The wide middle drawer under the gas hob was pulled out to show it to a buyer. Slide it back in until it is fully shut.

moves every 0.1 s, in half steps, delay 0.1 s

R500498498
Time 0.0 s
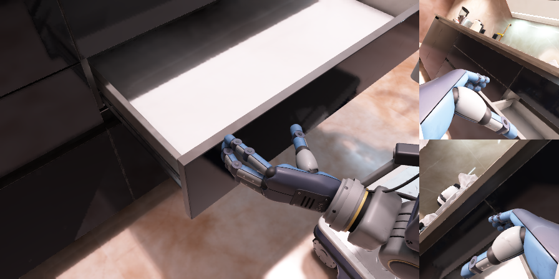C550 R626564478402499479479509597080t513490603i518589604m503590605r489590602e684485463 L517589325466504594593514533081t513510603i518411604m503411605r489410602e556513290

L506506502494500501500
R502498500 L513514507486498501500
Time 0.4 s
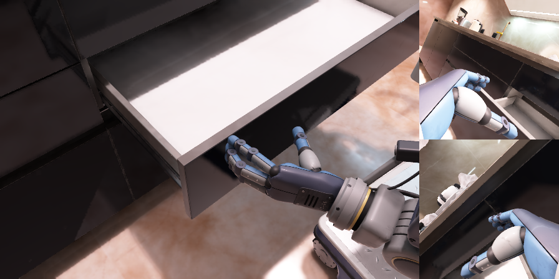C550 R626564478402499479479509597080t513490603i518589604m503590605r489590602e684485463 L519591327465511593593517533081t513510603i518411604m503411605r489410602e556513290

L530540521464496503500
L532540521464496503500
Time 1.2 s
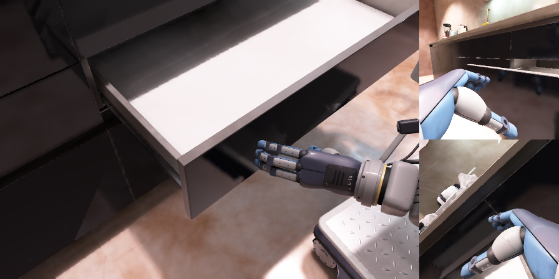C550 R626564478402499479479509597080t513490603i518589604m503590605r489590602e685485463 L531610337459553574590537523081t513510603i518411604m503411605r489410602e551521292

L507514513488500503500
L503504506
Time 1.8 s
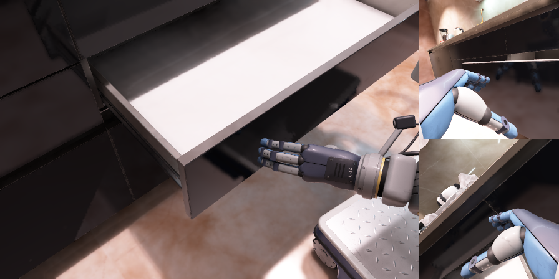C550 R626564478402499479479509597080t513490603i518589604m503590605r489590602e685485463 L532613339459559570589540519081t513510603i518411604m503411605r489410602e549524294

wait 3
L491498511502498500500
L480498524
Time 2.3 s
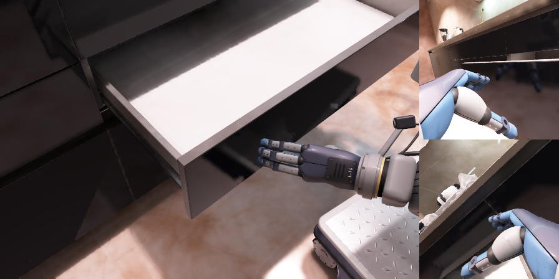C550 R626564478402499479479509597080t513490603i518589604m503590605r489590602e685485463 L532613340458559570589540519081t513510603i518411604m503411605r489410602e549524294

L473500532
L471500536500500502500
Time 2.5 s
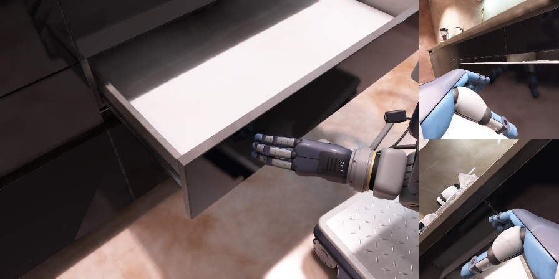C550 R626564478402499479479509597080t513490603i518589604m503590605r489590602e685485463 L529613343458558570589540520081t513510603i517411604m503411605r489410602e547524295

L462500549500502502500
L451500558e473502536
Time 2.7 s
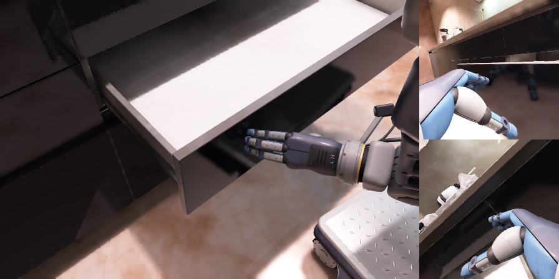C550 R626564478402499479479509597080t513490603i518589604m503590605r489590602e685485463 L526613347457558570589541521081t513510603i516412604m503411605r489410602e545525297

L442500569498502502500i502499500e468502544
L438500575498502504500i502499500e464502551
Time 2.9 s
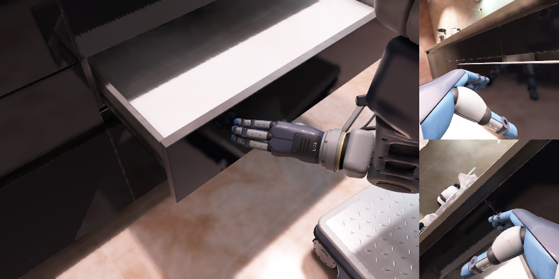C550 R626564478402499479479509597080t513490603i518589604m503590605r489590602e685485463 L520613353457558570589542521081t513510603i516412604m503411605r489410602e543525301

L435500579e463502557
L435498579500502502500i503499500e467502555
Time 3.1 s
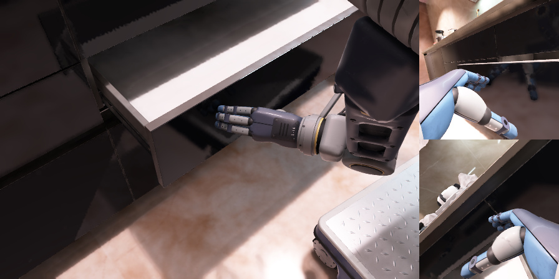C550 R626564478402499479479509597080t513490603i518589604m503590605r489590602e685485463 L513613362456557569588543520081t513510603i517411604m503411605r489410602e539525306

L435498577e471504554
L435498577500502502500e473508556
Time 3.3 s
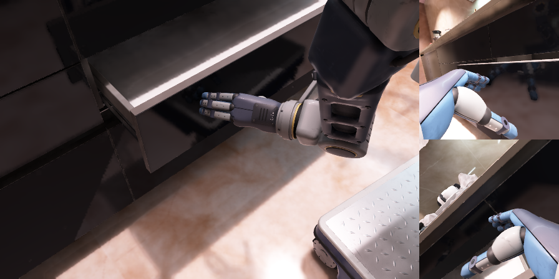C550 R626564478402499479479509597080t513490603i518589604m503590605r489590602e684485463 L506613370456557570588543520081t513510603i517411604m503411605r489410602e535526312

L435498577500500504500e473508558
L437498577e475506558
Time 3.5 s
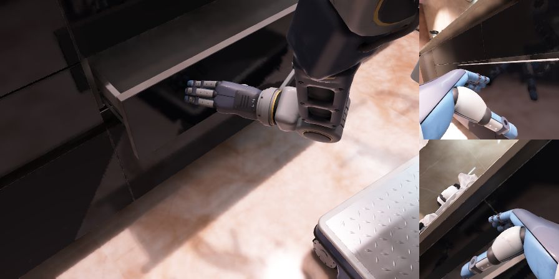C550 R626564478402499479479509597080t513490603i518589604m503590605r489590602e685485463 L499614378456557570588544520081t513510603i517411604m503411605r489410602e532526318

L442498569502500502500e480506552
L449498562i503499500e484508547
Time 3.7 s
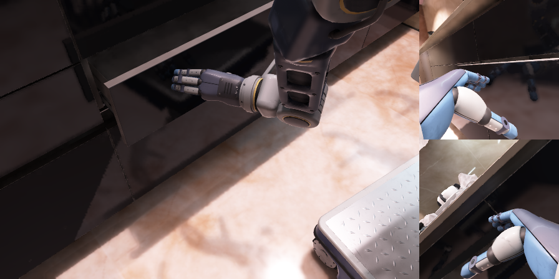C550 R626564478402499479479509597080t513490603i518589604m503590605r489590602e685485463 L492614387455556570587545520081t513510603i518411604m503411605r489410602e530527324

L455498552500500502500e489510535
L462498545i501499500
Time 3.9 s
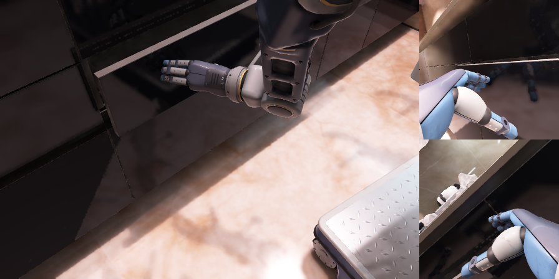C550 R626564478402499479479509597080t513490603i518589604m503590605r489590602e685485463 L487614393455555570587545521081t513510603i519411604m503411605r489410602e528528329

L469498538
L471498534500502500500i500499500
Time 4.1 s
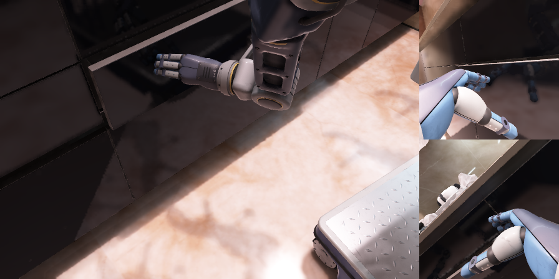C550 R626564478402499479479509597080t513490603i518589604m503590605r489590602e685485463 L483613397454555570586546521081t513510603i519411604m503411605r489410602e527529332

L476498528
L482498521
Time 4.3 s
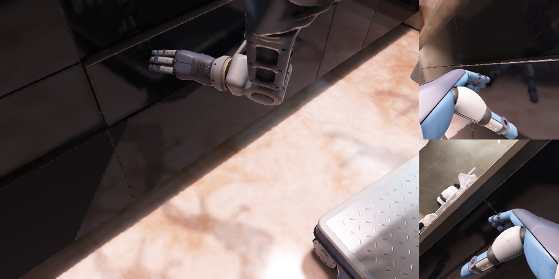C550 R626564478402499479479509597080t513490603i518589604m503590605r489590602e685485463 L480613401454555570586546521081t513510603i519411604m503411605r489410602e526530335

L491498511
Li500498499
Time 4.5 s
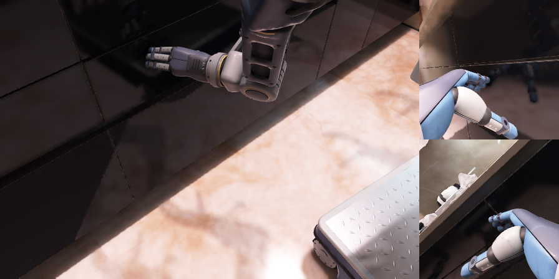C550 R626564478402499479479509597080t513490603i518589604m503590605r489590602e684485463 L479613403454555570586546521081t513510603i519411604m503411605r489410602e526530337

Li499499500
hold
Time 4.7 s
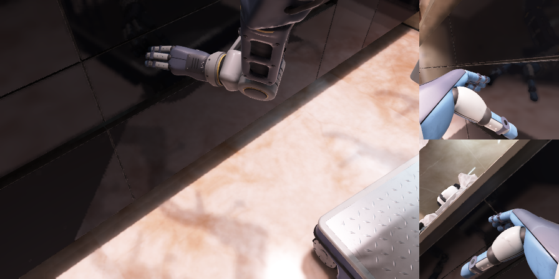C550 R626564478402499479479509597080t513490603i518589604m503590605r489590602e685485463 L478613403455555570587546520081t513510603i519412604m503411605r489410602e526530338

hold
hold
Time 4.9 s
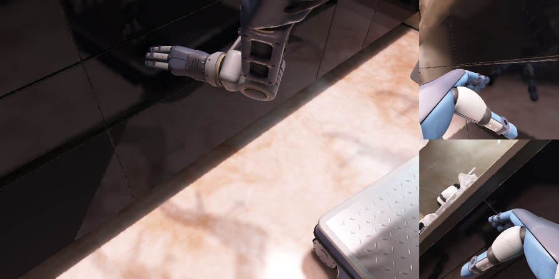C550 R626564478402499479479509597080t513490603i518589604m503590605r489590602e685485463 L478613403455555570587546520081t513510603i518411604m503411605r489410602e526529338

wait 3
L520496476
L540494451e509492461
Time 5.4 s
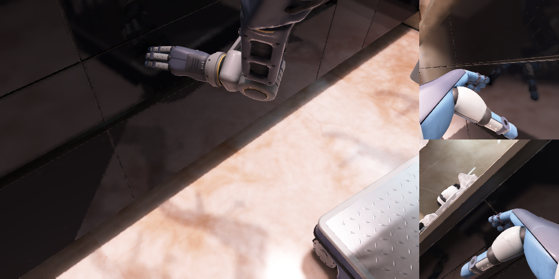C550 R626564478402499479479509597080t513490603i518589604m503590605r489590602e684485463 L478613403455555570587546520081t513510603i518411604m503411605r489410602e526529338

L553488436e514488449
L558484431e519482445
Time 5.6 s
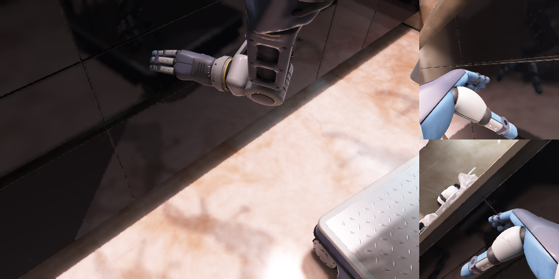C550 R626564478402499479479509597080t513490603i518589604m503590605r489590602e684485463 L483613398455555570587546520081t513510603i518411604m503411605r489410602e527528334

L553482438
L542482451
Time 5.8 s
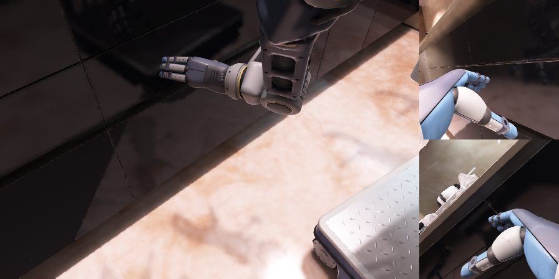C550 R626564478402499479479509597080t513490603i518589604m503590605r489590602e685485463 L489611390455555570587546520081t513510603i518411604m503411605r489410602e529526328

L524488474
L507494491
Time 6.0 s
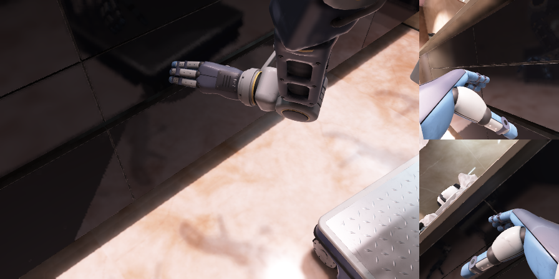C550 R626564478402499479479509597080t513490603i518589604m503590605r489590602e685485463 L494610385455555570587546520081t513510603i518411604m503411605r489410602e530524324

L500498498
hold
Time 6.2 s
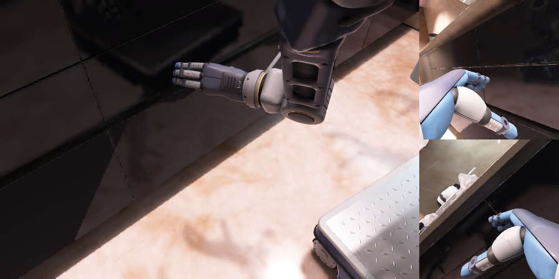C550 R626564478402499479479509597080t513490603i518589604m503590605r489590602e684485463 L495609384455555570587546520081t513510603i518411604m503411605r489410602e531523323

hold
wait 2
L500500502
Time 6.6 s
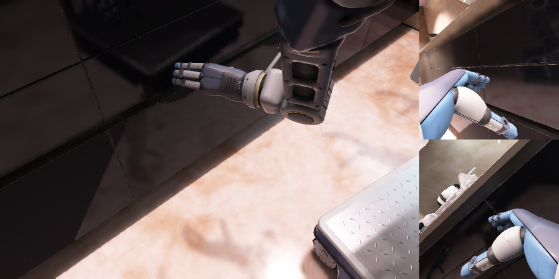C550 R626564478402499479479509597080t513490603i518589604m503590605r489590602e684485463 L495609383455555570587546520081t513510603i518411604m503411605r489410602e531523323

hold
L502498502
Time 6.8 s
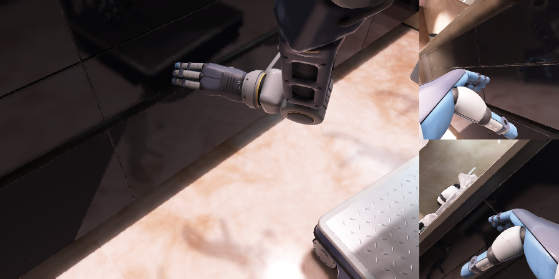C550 R626564478402499479479509597080t513490603i518589604m503590605r489590602e684485463 L494609384455555570587546520081t513510603i518411604m503411605r489410602e531523323

hold
hold
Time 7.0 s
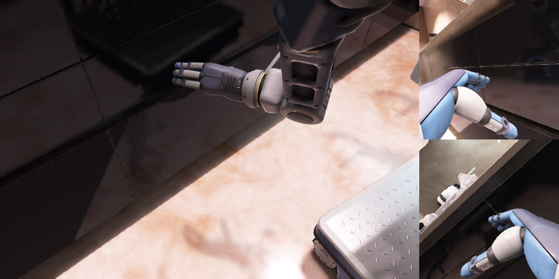C550 R626564478402499479479509597080t513490603i518589604m503590605r489590602e684485463 L495609384455555570587546520081t513510603i518411604m503411605r489410602e530523324

L500498498
hold
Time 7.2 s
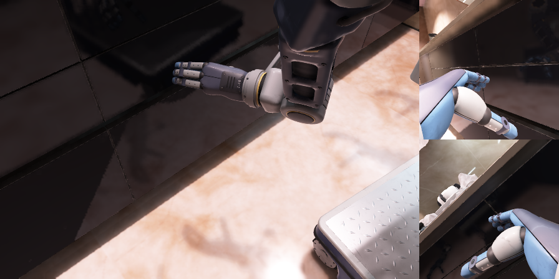C550 R626564478402499479479509597080t513490603i518589604m503590605r489590602e684485463 L495609384455555570587546520081t513510603i518411604m503411605r489410602e530523324

hold
hold
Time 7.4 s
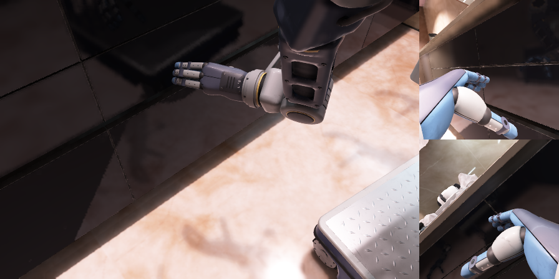C550 R626564478402499479479509597080t513490603i518589604m503590605r489590602e684485463 L495609384455555570587546520081t513510603i518411604m503411605r489410602e530523324

hold
hold
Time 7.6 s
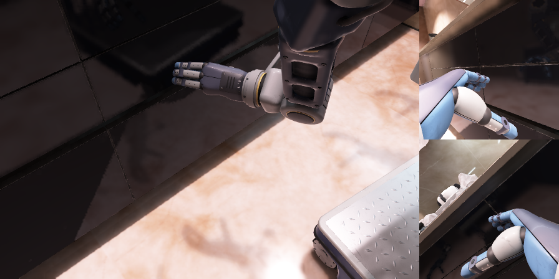C550 R626564478402499479479509597080t513490603i518589604m503590605r489590602e684485463 L494609384455555570587546520081t513510603i518411604m503411605r489410602e530523324

hold
hold
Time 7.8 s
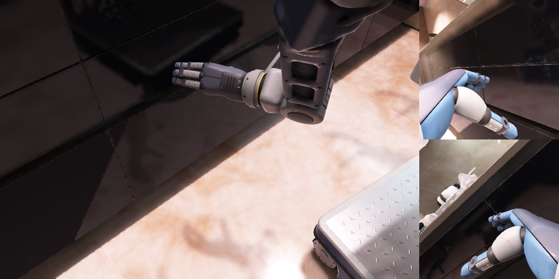C550 R626564478402499479479509597080t513490603i518589604m503590605r489590602e684485463 L494609384455555570587546520081t513510603i518411604m503411605r489410602e530523324

done
